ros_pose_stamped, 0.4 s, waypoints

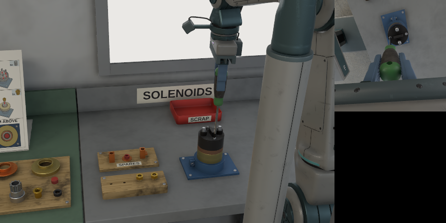R 458 118 278, 0 0 -100, 100 -1 0, 31. Base. Camera -546 326 730, 88 -7 -47, -6 -100 3
pose: {position: {x: 0.4583, y: 0.1176, z: 0.2784}, orientation: {x: 0.710, y: 0.704, z: 0.001, w: 0.001}}
gripper: {position: 0.0315}
base: {forward: 0.0000, left: 0.0000, turn_left: 0.000}

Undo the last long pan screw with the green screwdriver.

pose: {position: {x: 0.4586, y: 0.1177, z: 0.2763}, orientation: {x: 0.313, y: 0.950, z: 0.001, w: 0.000}}
gripper: {position: 0.0218}
